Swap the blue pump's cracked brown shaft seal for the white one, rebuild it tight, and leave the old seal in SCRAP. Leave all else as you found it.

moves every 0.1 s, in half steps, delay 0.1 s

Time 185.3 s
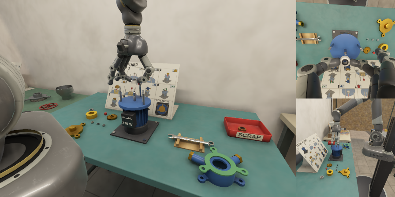C521 R487538394497600502407497537024t500474658i530595676m500521660r470603674e461420311

R501516498
R500502500
Rt500503499i500501500m500495498
Rt500502499i500506498m500496498r500504497
Ri500508496r500505496
Ri500508496r500505496
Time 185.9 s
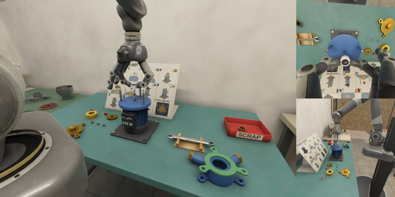C521 R487542394496600502407496537025t500474658i530599675m500522660r470608670e463420313

Ri500506497r500506495
hold
hold
R500504497494498501500i500501499r500507495
R500508497490498503500
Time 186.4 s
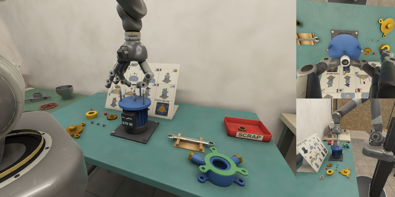C521 R487542394496600501407496537025t500474658i530606671m500522660r470608670e463420313

R502518501493500503500
R500528500
R500526500
R500518500
R500508500
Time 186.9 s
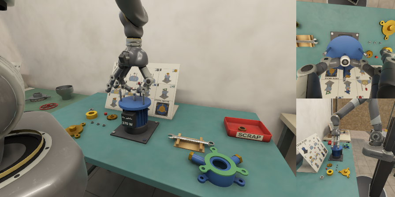C521 R487548394495600497407496536025t500474658i530607670m500522660r470611668e468423318

hold
hold
R500514500
R501528498
R500534500
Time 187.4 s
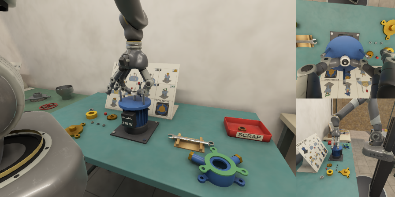C521 R487551393495600497407496536025t500474658i530607670m500522660r470611668e469423319

R500530500
R500522500
R500516500
hold
hold
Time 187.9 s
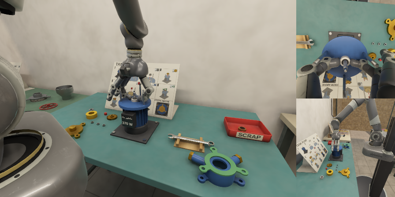C521 R487557394495600497407496536025t500474658i530607670m500522660r470611668e472425322

Rt500503499
Ri500499501m500496499r500502498
Rt500502499i500499500m500497499
Rt500501500i500499500m500499500r500501499
Rt500499500i500501500m500501500r500502498
Rt500498500m500502500
